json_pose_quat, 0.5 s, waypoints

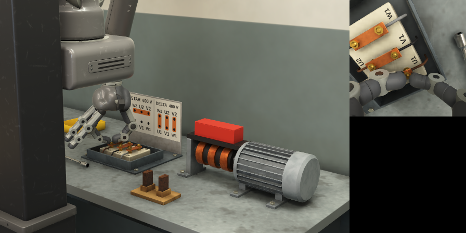R 444 291 52, -2 2 -100, -86 51 3, 3, tips 0 -14 158, 30 122 160, 0 12 160, -30 125 157. Base. Camera -714 -910 573, 74 62 -26, 64 -77 1
{"arm": {"position": [0.444, 0.291, 0.052], "rotation": [0.005, 0.495, -0.869, -0.014], "gripper": 0.003, "thumb": [0.000, -0.014, 0.158], "index": [0.030, 0.122, 0.160], "middle": [0.000, 0.012, 0.160], "ring": [-0.030, 0.125, 0.157]}, "base": [0.000, 0.000, 0.000]}

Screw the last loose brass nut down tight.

{"arm": {"rotation": [0.001, 0.252, -0.968, -0.014], "gripper": 0.000, "thumb": [0.000, 0.000, 0.148], "index": [0.030, 0.116, 0.164], "middle": [0.000, -0.012, 0.144], "ring": [-0.030, 0.118, 0.163]}}
